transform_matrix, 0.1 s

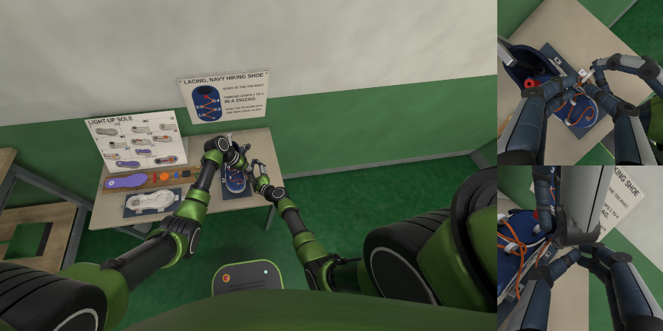R 595 -107 152, 99 11 -3, 10 -71 70, 0, tips 0 -7 145, 12 7 146, -12 1 145. L 594 -60 164, 40 -27 -87, -74 -65 -14, 13, tips 0 16 145, 12 -15 147, -12 -15 147. Base. Head -8 60. Camera 100 -10 1003, 49 -7 -87, -14 -99 0
right matrix: -0.055 0.098 0.994 0.595 0.696 -0.710 0.109 -0.107 0.716 0.697 -0.029 0.152; gripper: 0.000; thumb: 0.000 -0.007 0.145; index: 0.012 0.007 0.146; middle: -0.012 0.001 0.145
left matrix: 0.535 -0.743 0.401 0.594 -0.705 -0.655 -0.272 -0.060 0.465 -0.137 -0.875 0.164; gripper: 0.013; thumb: 0.000 0.016 0.145; index: 0.012 -0.015 0.147; middle: -0.012 -0.015 0.147
base: 0.000 0.000 0.000
head: -0.137 1.047

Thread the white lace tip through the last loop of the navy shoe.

right thumb: 0.000 -0.002 0.143; index: 0.012 -0.002 0.142; middle: -0.012 -0.001 0.144
left matrix: 0.536 -0.739 0.407 0.596 -0.697 -0.660 -0.281 -0.066 0.476 -0.134 -0.869 0.158; thumb: 0.000 0.015 0.145; index: 0.012 -0.014 0.147; middle: -0.012 -0.015 0.146
base: 0.000 0.000 -0.001
